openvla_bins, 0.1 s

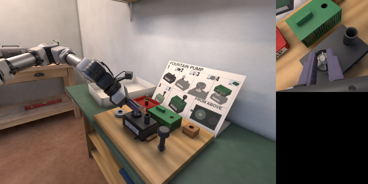R -7 69 563, 66 63 40, 17 40 -90, 18. Base. Camera 1259, 4 -92 -39

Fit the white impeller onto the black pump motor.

128 128 128 128 128 128 135 128 128 128
